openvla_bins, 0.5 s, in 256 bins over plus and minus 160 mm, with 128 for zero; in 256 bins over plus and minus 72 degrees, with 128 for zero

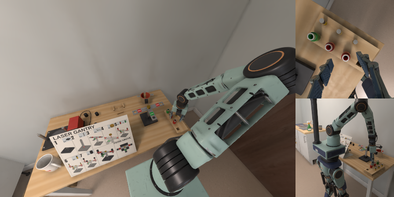R 228 158 802, 4 62 78, 92 28 -27, 68. Base. Camera 784, 0 -70 -71

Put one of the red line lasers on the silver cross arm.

129 149 149 128 128 128 83 128 128 128
